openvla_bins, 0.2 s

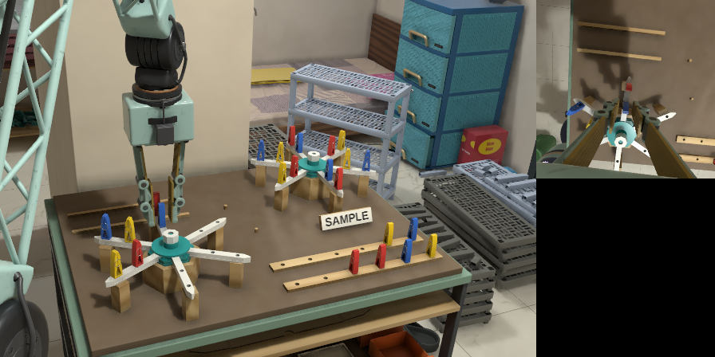R -213 65 1293, -4 89 45, 93 -12 33, 32. Base. Camera 1538, 5 -89 -45

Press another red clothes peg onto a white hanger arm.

128 124 126 128 128 128 47 128 128 128
